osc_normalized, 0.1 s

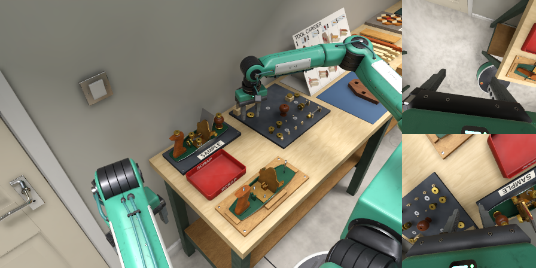R 645 -92 131, 0 1 -100, 46 89 0, 46. L 463 528 259, 0 0 -100, 0 -100 0, 110. Base. Camera 90 627 894, 56 -46 -69, -69 -72 -9

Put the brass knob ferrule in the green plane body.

[0.083, -0.112, -0.027, -0.003, -0.001, 0.133, 0.16, 0.000, 0.000, 0.000, 0.000, 0.000, 0.000, -1.00, 0.000, 0.000, 0.000]
